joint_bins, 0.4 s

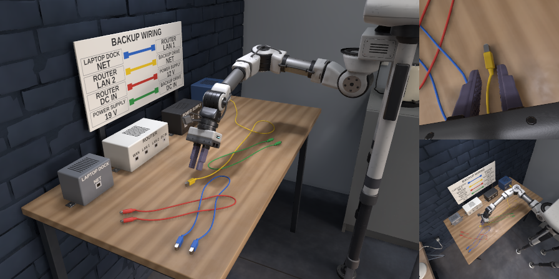R joints 6 99 -102 98 -85 43 16, 641 471 53, 3 56 -83, 97 -22 -12, 22. Torso joints 586. Base. Camera 158 1284 597, 42 -80 -43, -89 -46 -1

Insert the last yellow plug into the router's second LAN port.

110 104 143 75 181 168 83 42 128 128 128 128
